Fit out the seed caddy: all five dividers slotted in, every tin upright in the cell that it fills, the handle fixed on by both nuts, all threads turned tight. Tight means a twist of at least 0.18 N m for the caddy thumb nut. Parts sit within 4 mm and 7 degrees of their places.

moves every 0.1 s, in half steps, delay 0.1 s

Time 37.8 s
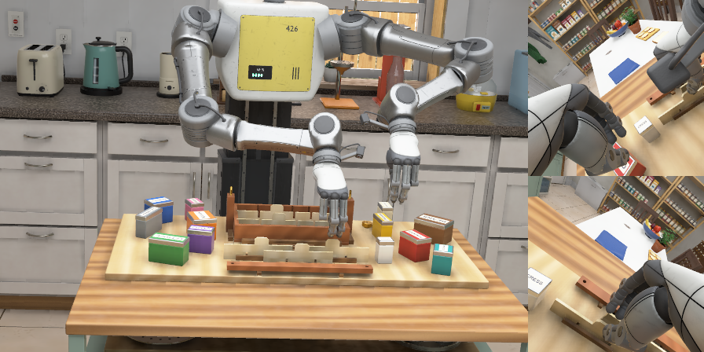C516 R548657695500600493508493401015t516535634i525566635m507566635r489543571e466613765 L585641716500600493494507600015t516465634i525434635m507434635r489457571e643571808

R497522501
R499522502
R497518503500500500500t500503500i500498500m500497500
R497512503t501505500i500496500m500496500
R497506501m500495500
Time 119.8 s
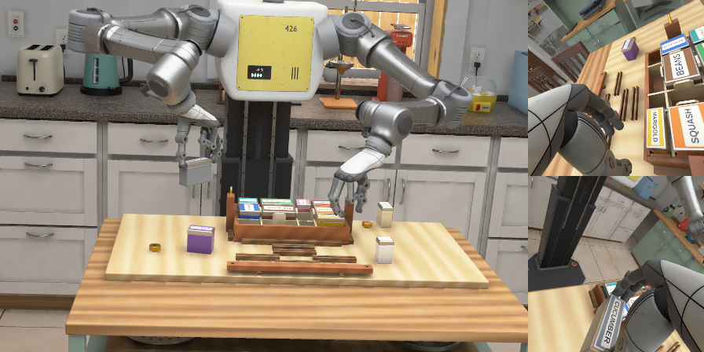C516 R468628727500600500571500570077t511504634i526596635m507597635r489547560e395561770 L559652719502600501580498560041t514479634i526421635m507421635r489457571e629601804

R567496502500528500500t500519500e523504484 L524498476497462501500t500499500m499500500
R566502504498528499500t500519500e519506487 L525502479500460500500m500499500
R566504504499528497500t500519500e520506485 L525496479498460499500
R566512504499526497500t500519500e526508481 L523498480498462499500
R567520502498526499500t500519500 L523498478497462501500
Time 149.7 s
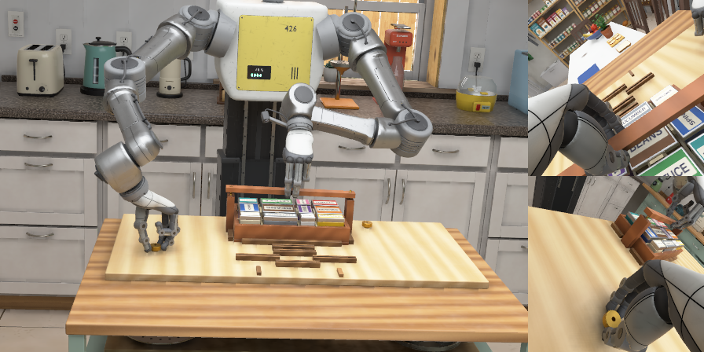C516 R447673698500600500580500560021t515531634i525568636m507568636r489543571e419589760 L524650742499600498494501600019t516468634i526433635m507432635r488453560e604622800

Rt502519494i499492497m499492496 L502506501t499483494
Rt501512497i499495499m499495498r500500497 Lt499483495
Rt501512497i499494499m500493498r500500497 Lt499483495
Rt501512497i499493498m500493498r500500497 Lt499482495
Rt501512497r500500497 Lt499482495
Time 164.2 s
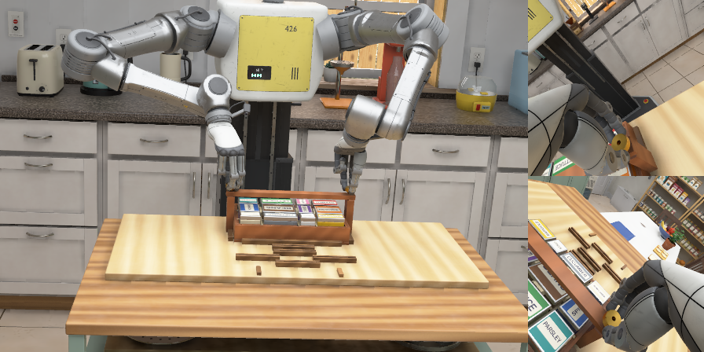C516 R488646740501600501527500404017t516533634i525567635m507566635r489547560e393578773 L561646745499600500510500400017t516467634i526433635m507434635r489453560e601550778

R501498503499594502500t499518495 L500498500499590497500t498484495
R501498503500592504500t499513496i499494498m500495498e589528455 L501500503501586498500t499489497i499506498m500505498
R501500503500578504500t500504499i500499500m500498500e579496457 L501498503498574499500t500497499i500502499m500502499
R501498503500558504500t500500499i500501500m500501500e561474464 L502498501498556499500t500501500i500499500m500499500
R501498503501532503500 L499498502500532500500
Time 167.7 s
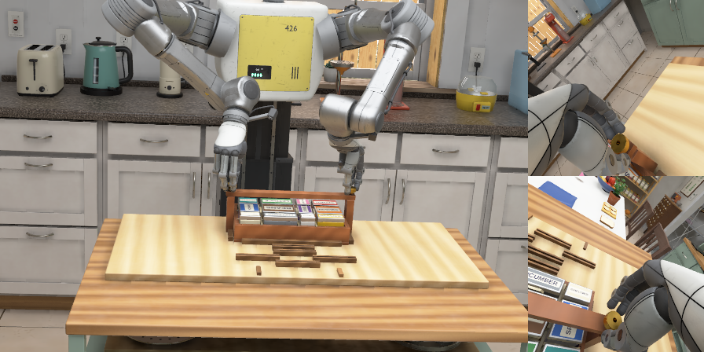C516 R488646740499600501487500401029t515528634i526573635m507573636r489543571e419544758 L561646745501600500475500403028t515472634i526427635m507427635r489456571e593548776

R498498504499382497500 L505498504499384502500
R498498504499382497500 L503498503499384502500
R499496502501384498500 L503500503501384503500
R502496501501384498500 L504498502498384504500e591492555
R503496499501384498500 L505498503498384504500
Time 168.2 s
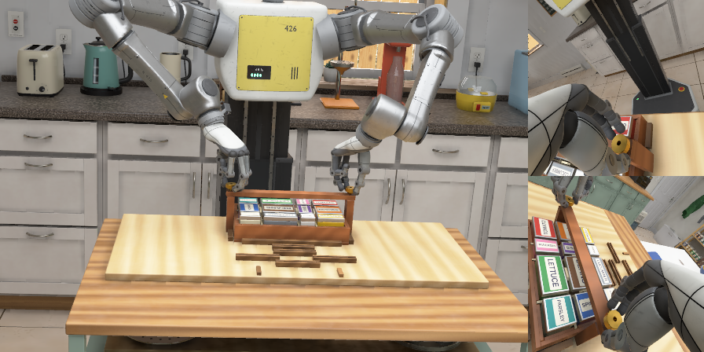C516 R488646740499600500579501439029t515528634i526573635m507573636r489543571e400541769 L561646745501600501571499429028t515472634i526427635m507427635r489456571e615550785

R500496500501384498500e553484472 L505498503499384502500
R502494501501384498500e554512465 L503498503499384502500
R497498501503384499500e549546461 L498496504497384501500
R497500501502384501500e554558459 L497496505497384501500
R496500500501384503500t500501500 L497496503497386501500
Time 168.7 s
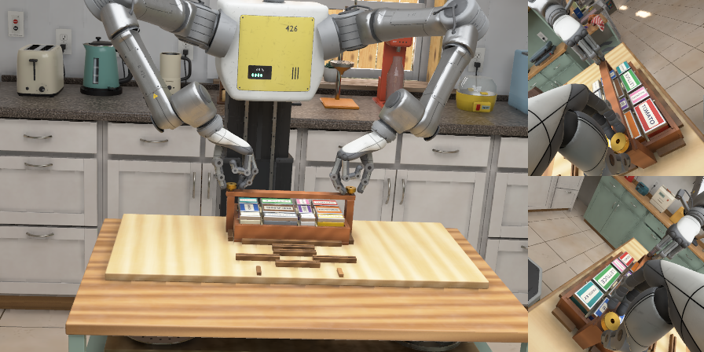C516 R488646740501600499593500538029t515527635i526573635m507573636r489543571e410540763 L562646745501600501597499526028t515472634i526427635m507427635r489456571e632543799

R499500502501384503500 L497498503497384501500
R502498501501384503500 L499496502496384500500e472480480
R504498502501384503500 L503496503496384498500e487524481
R504496502501384503500t500503500i500498500m500498500 L503500508499384497500t500499500i500502500m500502500e491560472
R504496502501384503500t501506500i500495500m500495500 L502500510501384498500i500505500m500505500
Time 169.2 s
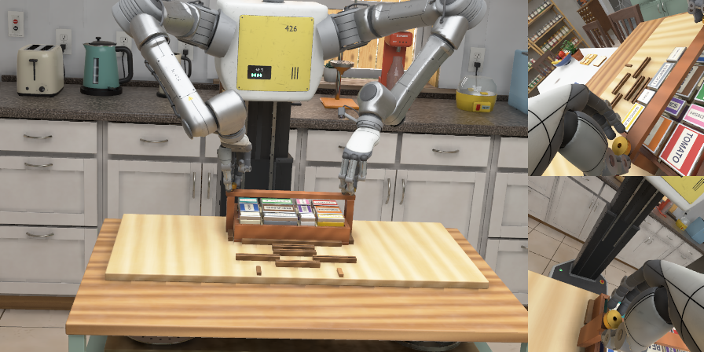C516 R487646740501600500514500599029t515528635i526573635m507573636r489543571e431546754 L561646744498600500526500597030t515473634i526427635m507427635r489456571e629536798

R502498501499388502500m500495500 L498498508499390497500i500505500
R501500503499404502500t501504500i500495500m500495500 L495498506500406496500i500505500m500505500e430520446
R498498504499430502500t500505498i500499499m500499499 L495498506500432496500t500494499i499502499m500501499e441510460
R498496504499484502500t501512496i499495498m500496497r500501498 L496498505500486496500t501487497i499505498m499504498r500500497e480502486
R501498503499538502500t502519494i499493498m500493497r500500497 L498498504499538497500t502482495i498507497m499506497
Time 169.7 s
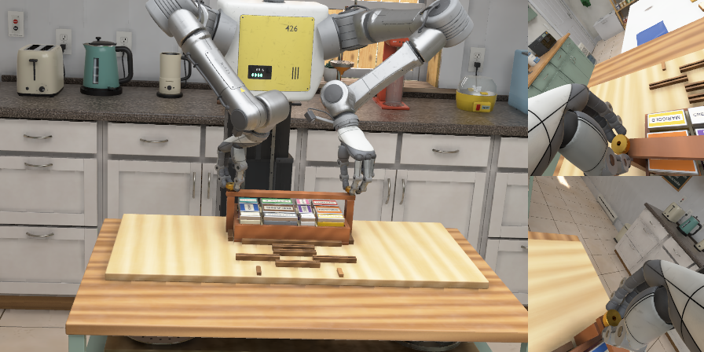C516 R488646740501600500432500574020t515532635i526569636m507568636r489543571e449543752 L562646745499600500442499582023t515472634i526433636m507433635r489456571e618545787

R501498503500582500500t502519494i499493498m500493497r500500497e461522499 L499496502498580499500t501483495i499509497m499508497r500500497e555492539
R500498504500606500500t502518494i499493498r500500497 L499496502500604500500t501484496r500500497
R498498504500616500500t501518494i498492497m499492497r500500497 L499496502500616500500t501484496m500506498r500500497e569486561
R498498504501618498500t501518494r500500497 L499496502499618502500t501484496r500500497
R499496502501618498500t501518495r500500497 L499496502499618502500t501484495r500499497e537484539
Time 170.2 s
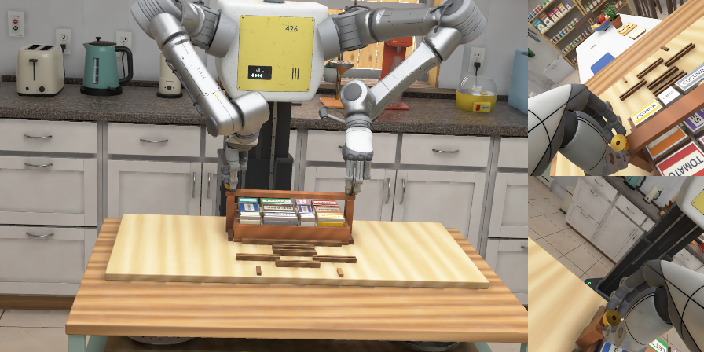C516 R488646740499600500493500600018t516534634i526568635m507567634r489544566e437546753 L562646745500600501506499600018t516468634i526433635m506434634r489456566e630543797

R501496503499618497500t501519494i499493498m500494498r500501497 L499496502499618502500t501484495r500499497
R501498503499618497500t501519494r500501497e404494535 L499496502499618502500t500484495r500499497
R501496503499618497500t501519494 L499498502499618502500t500484495
R501496503499618497500t501519494r500501498 L501498503499618502500t500484495r500499498e456504458
R501496503500618496500t501519494 L498496504499616502500t500484495e454528452
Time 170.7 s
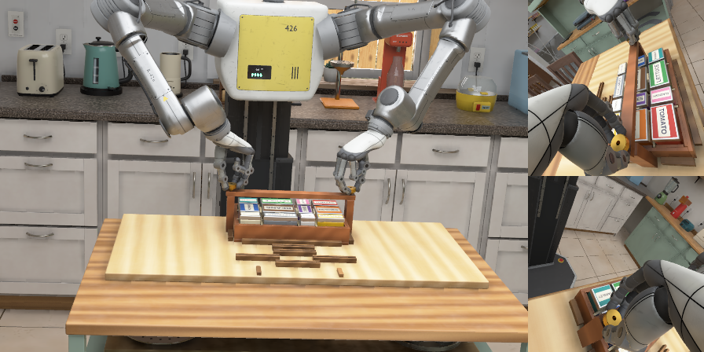C516 R488646740499600500582501557018t516534634i526568635m507567635r489544562e412544761 L561646745500600500589500545018t516468634i526434635m506434635r489455562e632538800

R502496501500620496500t501519494r500502499 L499496502502616501500t500484495r500498499e450550446
R504496502499620497500t501519494 L501498503503618499500t500484495e437554440
R504496502498618499500t501519494 L501498503501618498500t500484495e428552440
R504496500499618497500t501519494e519488493 L501498503501616498500t500484495
R504496500498618499500t501519494e504530486 L501498503501616498500t500484495
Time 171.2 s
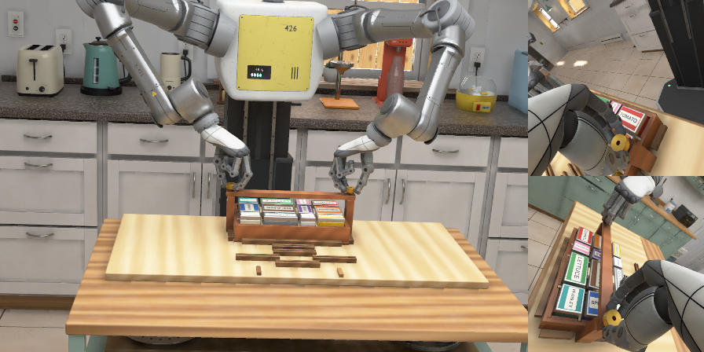C516 R488646740500600500590500457018t516533634i526567635m507567635r489547560e404536768 L562646745499600499584500445018t516468633i526434635m506434635r489453560e619547788

R501496503499618502500t501519494e504568478 L498498504501618498500t500484495i498508498
R500498504499618502500t501520494 L499498502501618498500t500484495
R500498504499616502500t501520494e575542453 L499498502501616498500t499484495
R503498503498618504500t501519494 L501498503499618497500t499485495
R503498503498614504500t501514496i499494499m500495498e605518454 L500498504499614497500t499489497i499507498m500505498
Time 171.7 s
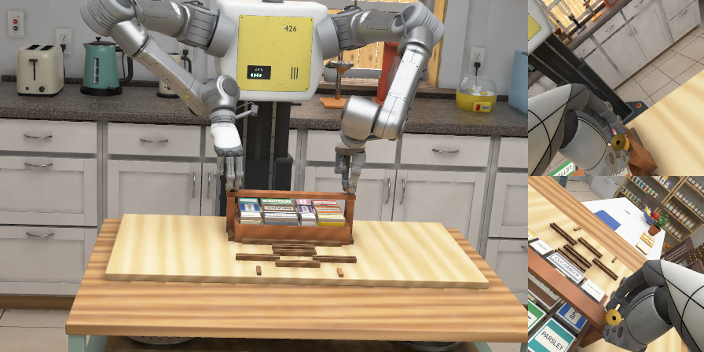C516 R488646740501600501508501400017t516534634i526568635m507567635r489547560e411547761 L562646745499600500496500400018t516467633i526433635m506434635r489453560e597549777

R501496503498598504500t500505499i500498500m500498500 L499498502499598497500t500496499i500502499m500502499
R501496503498570504500t500499500i500500499m500499500 L499498502499570497500t500501500i500499500m500499500
R501498503499516502500i500501500m500501500 L499498502501516498500
R499498502499464502500t500499500e477490507 L499498502501464498500i500499500m500499500
R499498502499422502500i500501500m500501500 L499498502500420500500t500501500i500499500
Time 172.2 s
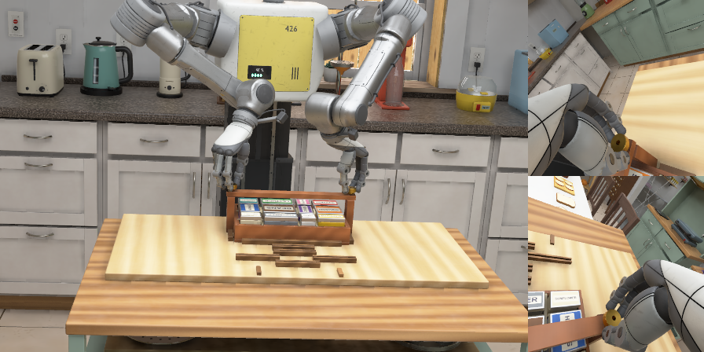C516 R488646740501600500444500417020t515532634i526569635m507568635r489547560e427550754 L562646745500600500434500425021t515469633i526431635m506432635r489453560e587543775

R499498502500396500500t500497500i500503500m500503500e416484534 L501498503500396500500t500502500i500498500m500498500e547534508
R498498504500386500500m500503500 L503500503500386500500
R498496504501382498500i500502500e403480552 L501498503499384502500t500501500
R500498504501384498500t500498500r500498504 L501498503499384502500i500498500m500498500r500501503
R500498504501382498500t500499500i499500500m500501500r500499506 L505498504499384502500m500498500r500503506
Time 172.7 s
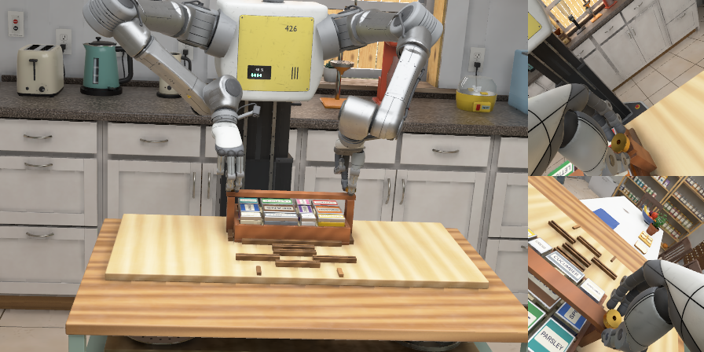C516 R488646740499600500528501404027t515529634i526572635m507572635r489547560e407546763 L561646745501600500516500401025t515471633i526429635m506430635r489453560e600549778

R499498502499382497500r500499506 L505498504499384502500t500501501m501498500r500503507
R500496500500384496500r500499506 L503498503498384504500r500502506e591486555
R500496500502384496500r500498505 L503498503498382504500r500501504
R500496500503384499500i500501500 L504498502499384502500m500499500r500500503
R502496501501384498500e569496461 L504498502499384502500r500500502
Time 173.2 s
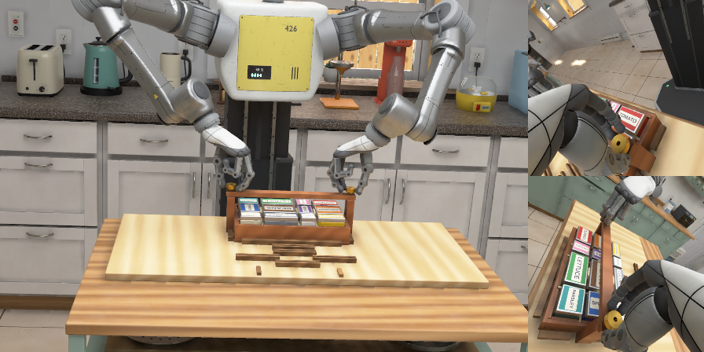C516 R488646740500600499597500476028t515528634i525572635m507573635r489544569e402538768 L561646745501600501593499464028t515472634i526427635m507428635r489457569e623547790

R502496501501382498500r500500501e559536459 L501498503497384501500
R497498503502384501500e549560461 L498496504497384501500r500500501
R495500502501386503500e563560459 L496496505497384501500
R497500501501384503500 L497496503497384501500
R500498500501384503500 L498496504497384501500e481492484
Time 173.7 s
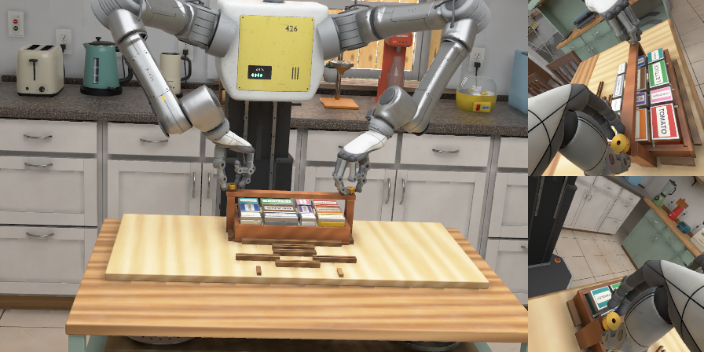C516 R488646740501600499569500572029t515528635i525573635m507573635r489543571e416544759 L562646745500600501578499563028t515472634i526427635m507427635r489457571e632538800

R502498501501384503500 L501496503496384500500e491534481
R503498503500384504500t501503500i500499500m500498500 L503500508499384497500i500502500m500501500e482550467
R503498503498384504500t501506500i500496500m500495500 L502500510502384496500i500505500m500505500
R502498501499386502500t500501500 L498498508500388496500e423520438
R499498502501404503500i500496500m500495500 L496496505500406496500t500499500i500505500m500505500e424510445
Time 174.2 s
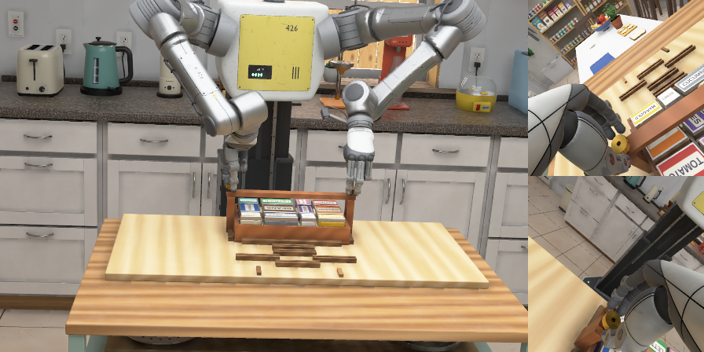C516 R488646740501600500473501596026t515529635i525572635m507571635r489543571e440545752 L562646745498600501484499599027t515472634i526429635m507428635r489456571e626542794

R498496504501426503500i500496500 L494496504500428496500t500497500i499501500m500501500
R501496503499458502500t501508498i500499499m500498499r500500499 L496496505499458497500t501490498i499503499m500502499r500500499
R501498503t502515496i499497498m500496497r500500497 Lt502483496i499507498m500505498r500500497
Rt502521494i499494497m500493496 Lt502481494i499509497m499508496
Rt502519495i499493498r500500497 Lt501483495i498510497m499508497r500500497
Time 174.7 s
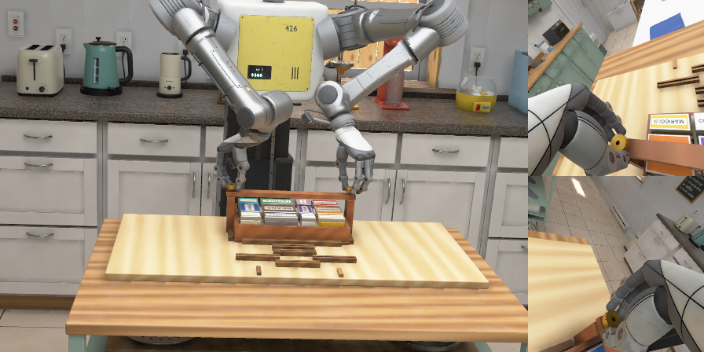C516 R488646740500600500427500568020t515532634i525568635m507567635r489543570e451542752 L562646745499600500436500577019t516467634i526433635m507432635r489456570e615544786

Rt501518495r500500497 Lt501483495i498510497m499509497r500500497
Rt501517495r500500497 Lt501483495m500508497r500500497
R498496504500514500500t501517495r500500497 L501498503500514500500t501483495r500500497
R498498504500538500500t501517495r500501497 L501498503500538500500t501483495r500499497e526494516
R498498504500568500500t501517495r500501497 L499498502500568500500t501482494r500499497
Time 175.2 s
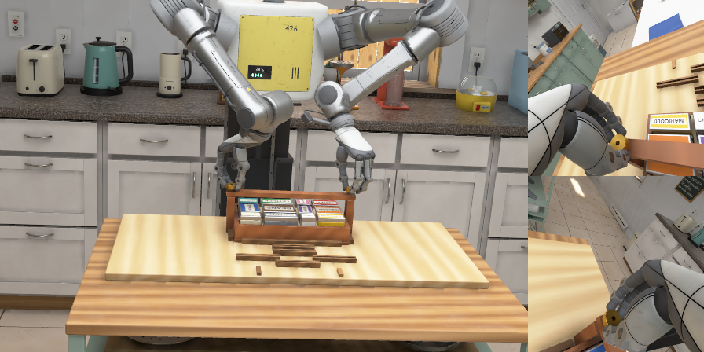C516 R488646740500600500427500569018t516533634i525568634m507567634r489543566e450543752 L562646745500600500437500577017t516467634i526434635m506433635r489456566e616544786

R498498504500596500500t501517494r500501497e445524501 L499496502500594500500t501482494r500499497e566490548
R498498504500612500500t501517494 L501496503498612499500t501482494
R498498504501618498500t501517494i499493498r500501498 L501498503499618502500t501482494r500499498e576506564
R498496504501618498500t501517495 L501498503499618502500t501482494
R497496503501618498500t501518495r499501499 L501496503499618502500t501482494r500498499
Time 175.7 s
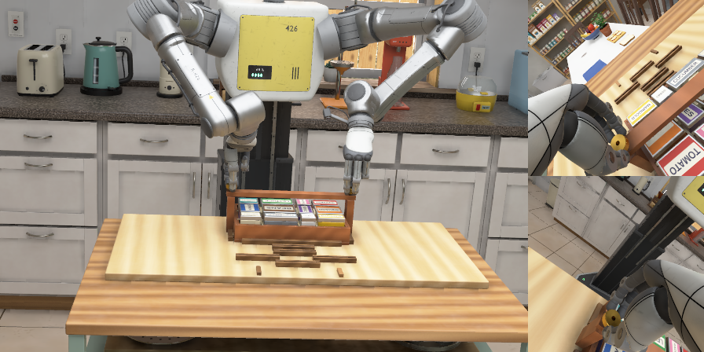C516 R488646740499600500503500600018t516533634i526568634m507566634r489545561e435546753 L562646745501600501516499599017t516467634i526434635m506434634r489455561e631543798

R497498503499618497500t501517495r499501499 L499496502499618502500t501482495
R497496501499618497500t501518495e406486540 L499496502499618502500t501482495
R499496502501618498500t501518495 L499496502499616502500t501482495e454492461
R499496502501618498500t501517495 L500496500501616503500t501482494
R501496503499616497500t501518494 L499496502502616501500t501481494m500506498e454542448
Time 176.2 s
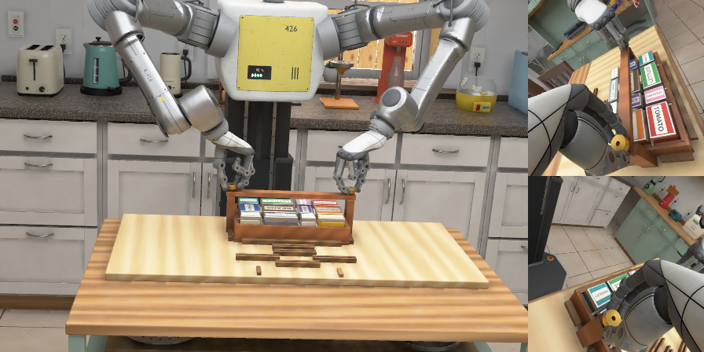C516 R488646740499600500583501556018t516533634i526568634m507567634r488546560e411544762 L562646745500600499589500545017t516468634i526434635m506434634r489453560e631538799

R500496504499616497500t501518494 L499498502503616499500t501482494e450558446
R503496503499618497500t501518495 L503498503501618498500t501481494i498507497m500505498
R504496502498618499500t501518495m499494498 L501498503501616498500t501481494i498508497e423544442
R504494502498618499500t501519494e518504489 L501498503501616498500t500482494m500506497
R504496502497618501500t501519494e501554483 L501498503501616498500t500482494
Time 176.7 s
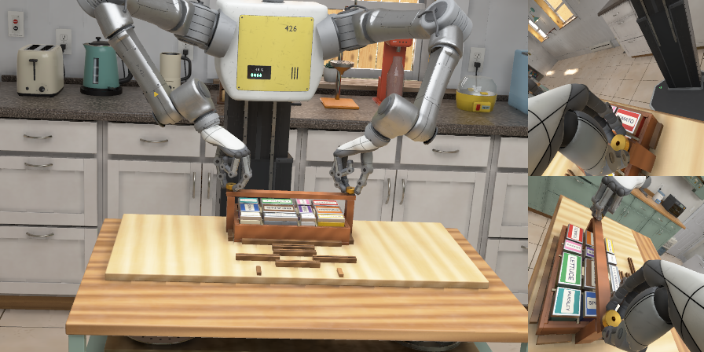C516 R488646739500600501585500447018t515532634i526567634m507566634r488546560e405536767 L562646745500600499578500437017t516468634i525434635m507434635r489453560e617547786

R498498504499616502500t501520494i499497499e517572473 L498498504501618498500t500482494
R500498504499616502500t501520494 L498498504502618496500t500482494
R503498503499616502500t500519494i499495499e592530450 L498498504502616496500t500482495m500506498
R503496503498616504500t500519494 L498498504501616498500t500482495
R503496503498606504500t500509498i500497499m500497499e595514460 L500496504501606498500t500491498i499505499m500503499
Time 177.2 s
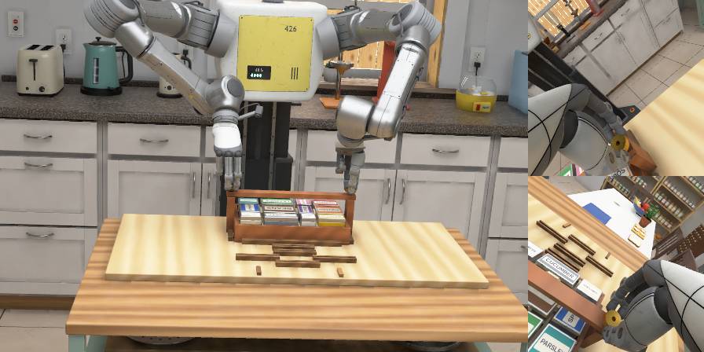C516 R488646739501600501508501400018t516533634i525567634m506566634r488546560e413547760 L562646745500600500495500400017t516468634i525434635m507434634r489453560e595548776

R501498503498586504500t500499500i500500499m500499500 L498496504501588498500t500501500i500501500m500501500
Rm500500499 Li500499500m500499500
R501498503498490504500t500499500i500501500m500501500 L498498504501490498500t500501500
R502496501499440502500 L498498504500438500500i500499499m500499499
R502498501500406500500t500499500i500502500m500501500e426484527 L501498503500406500500t500501500
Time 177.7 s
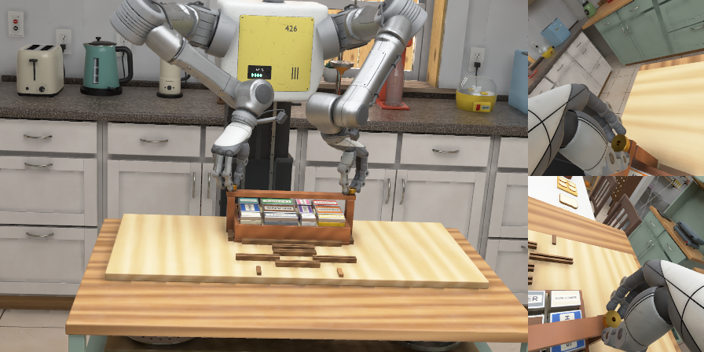C516 R488646739501600500444500417021t515530634i526568634m506567634r488546560e426550755 L562646745500600500433500425021t515469634i526432636m507433635r489453560e587543775

R501498503500390500500t500498500i500503501m500502500 L501500503500390500500t500502500i499498500m500497500
R498498504500384500500t500498499i500501500e403480548 L501500503500386500500t500502499
R498498504501384498500 L503498503499386502500m500498500
R498496504502384496500t500499500i499500500m500503500r500498504 L503498503499384502500i500498500m500499500r500501503e587508536
R498496504502384496500i500502500r500499506e447486537 L504498502499384502500t500500501i501498500m500498500r500501505
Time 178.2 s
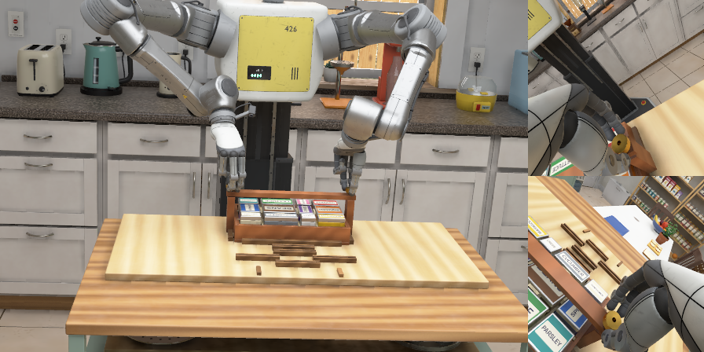C516 R488646739499600500538501408026t515528634i526570634m506570635r488546560e406545764 L561646745501600500526500403026t515472633i525430635m507429635r489453560e603551779

R499498502499384497500i500502501r500500507 L504498502499384502500m500498501r500501506
R500498500500384496500t500501500i500502501r501499506 L503498503498384504500r500501506
R502496501502384496500m501501501r501499505e558460474 L503498503498384504500i500499500r500501505
R502494501503384499500r501498504e572478463 L504498502497384501500r500502504
R502496501502384501500e567510460 L503498503497384501500
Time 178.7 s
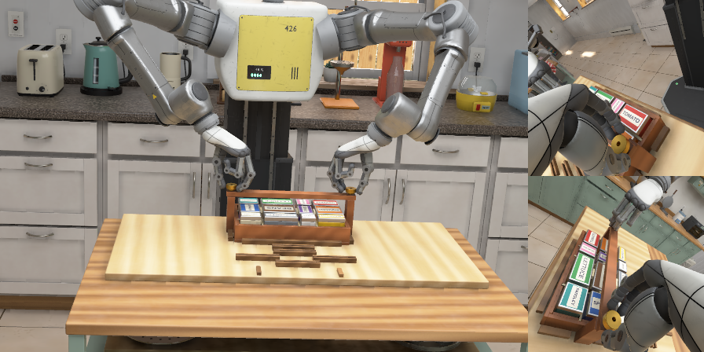C516 R488646740501600499599499486028t515528634i525573636m506572635r489544569e404537767 L562646745501600501597500474028t515472634i526428635m507427635r489455568e626548792

R497498501502384501500e556546460 L500496504497384501500r500501502
R497500503502384501500e554568459 L498496504497384501500
R496500500501384503500 L497496503497384501500
R498500499501384503500 L497496503497384501500e474470486
R502498501501384503500 L498496504496384500500e482506481
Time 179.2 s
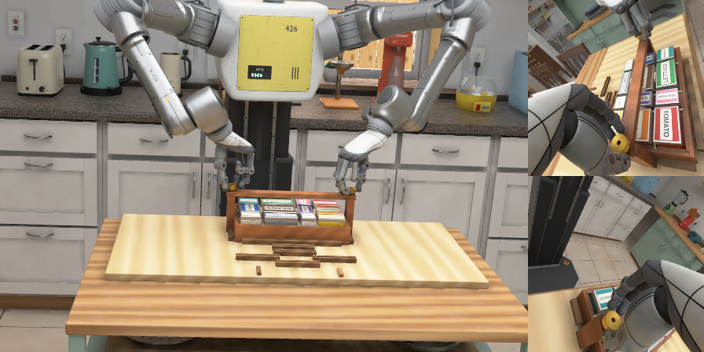C516 R488646740501600499561500579029t515528634i525573636m507573636r490543571e419545758 L562646745500600501571499571028t515472634i525427635m507427635r489457571e631537800

R503498503501384503500 L502498505498384499500e493550477
R503496503501386503500t501503500i500496500m500496500 L503500508499386497500t500498500i500503500m500504500e481566465
R504496502499384502500t501505500i500494500m500494500 L500500509502386496500i500505500m500505500
R501498503498396504500m500494500 L497500507500396496500m500505500
R499498502498414504500t501504500i500499500 L494496504500414496500i500505500m500504500e433514449
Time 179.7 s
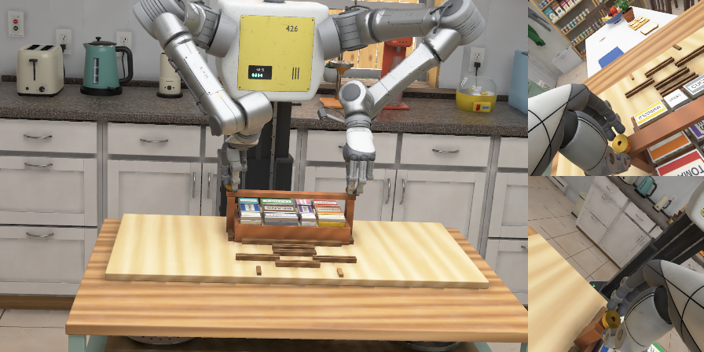C516 R488646740501600500463500593023t515530634i525569636m507570636r490543571e442545752 L562646745498600501475499597025t515471635i525429635m507430635r489457571e626545793

R499498502t500502499i500497499m500498499 L496496505500458496500t501493498i500502499m500502499r500500499
R501498503501512503500t501510497i499494498m499495497r500501498 L497496503499514497500t501487497i499504499m500504498r500500497
R501498503500562500500t501513496i499492498m499493497r500500497 L498498504499562497500t502482495i499506498m500506497e538490527
R499498502500594500500t501512496i499493498r500500497 L499496502498594499500t501485496i499507498m500507497r500500497
R499498502500610500500t501512497r500500497e429520505 L499496502498610499500t501484495i499508497r500500497e570486559
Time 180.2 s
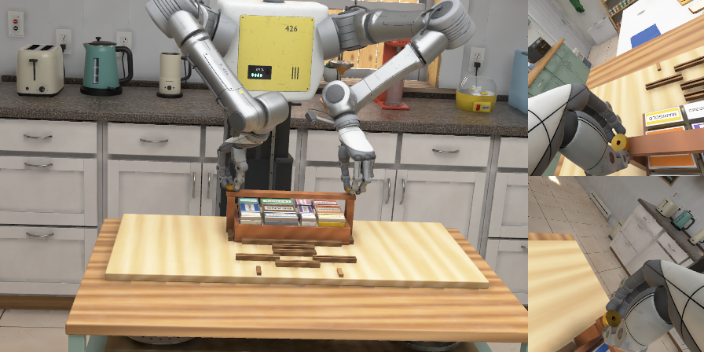C516 R488646739500600500447500585018t516533634i526568635m506567635r490544570e447544752 L562646745500600500458500591019t516468634i525432635m507433635r489456569e622546790

R499498502500614500500t501514496i499492497r500500497 L499496502500616500500t501483495i499509497m499507497r500500497
R499496502499616497500t501516495m500493497r500500497 L498496504499618502500t501483495r500500497e544480547
R498496504499616497500t501517495i498491497m500492497r500500497 L497496503499618502500t501484495r500499497
R498496504499616497500t501517495r500501497 L497496503499618502500t501484495r500499497
R498496504499616497500t501517495r500501497 L498496504499618502500t501484495r500499497
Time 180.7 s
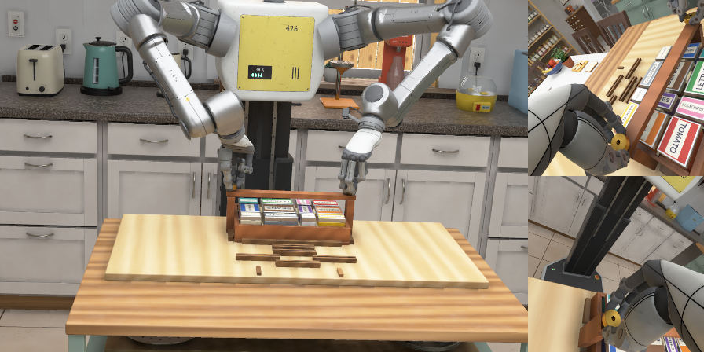C516 R488646739499600500545501590017t516533634i526567635m506566635r490543565e424547756 L562646745501600500555500584018t516467634i526432635m506434635r489456565e635541802

R499496502499616497500t501518495m500493497r500501497e415484542 L498496504501618503500t501484495i498508498r500499497
R499496502499616497500t501518495 L497496503502616501500t500484495e445510448
R501496503499616497500t501518495r499501498 L497496503502614501500t500484495r500499499e451536449
R500496504499616497500t501518495r499502499 L498496504502614501500t500483495r499499499e452560447
R503496503498616499500t501518494 L500496504501616498500t500483495
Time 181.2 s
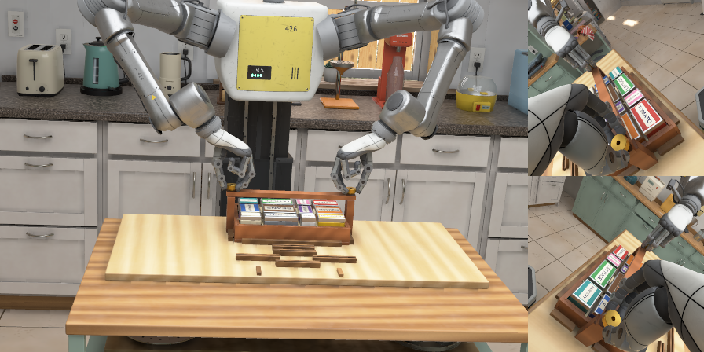C516 R488646739499600501600501507017t516533634i525567635m507566635r489545561e405541766 L562646745500600499600500494018t516467634i525433635m506434635r489455561e626541794

R504496502498614499500t501518494e517472497 L500498504501616498500t500483495
R504494502496614498500t501518494e516506490 L500498504501616498500t500484495
R503496503497616501500t501519494i499493498e504548482 L498496504501614498500t500484495i499508497
R500496504498616504500t501519494m500495498e522568471 L498498504502616496500t500484495m501507497e416530459
R500496504498614504500t501520494 L500498504502616496500t500483495
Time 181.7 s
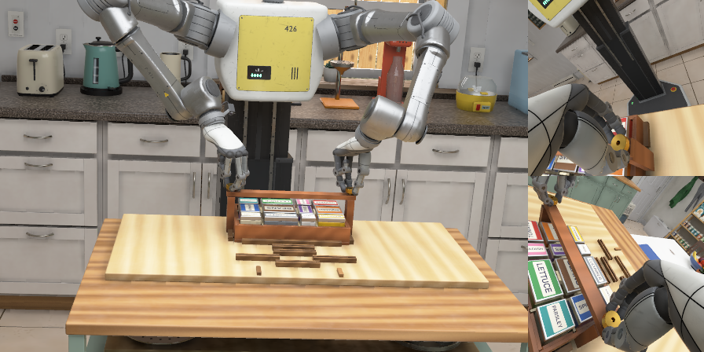C516 R488646739501600501555500417018t515531634i525566635m507565635r489547560e405540766 L562646745499600499545500411018t516467634i525433635m506434635r488454560e607548781

R503496503498614504500t501519494e589534451 L500498504501614498500t499484495
R505496503498614504500t501519494m499494497e607516450 L500496504499614497500t499484495
R504496502498604504500t500509498i499496499m500497499 L501496503499604497500t500492498i499504499m500503499
R504496502498584504500t500499500i500501500m501500500 L501496503501586498500t500499500i500499500m499500500
R503496503498556504500m500501500e550510483 L501496503501556498500t500501500m500499500
